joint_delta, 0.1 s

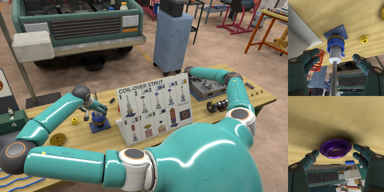R joints 95 68 -89 66 113 -38 -103, 704 -326 21, 47 29 -83, -41 91 9, 88, tips 0 -53 146, 12 52 147, -12 52 147. L joints 87 93 -55 121 -90 65 114, 514 262 165, 40 -23 -89, 49 87 0, 86, tips 0 52 146, 12 -50 147, -12 -51 147. Torso joints 414. Base. Camera -185 358 850, 67 -37 -64, -43 -90 6

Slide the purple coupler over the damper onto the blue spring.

R498499500500500501500488t500509500i500492500m500492500 L500499500500500500500501t500500500i500499500m500499500
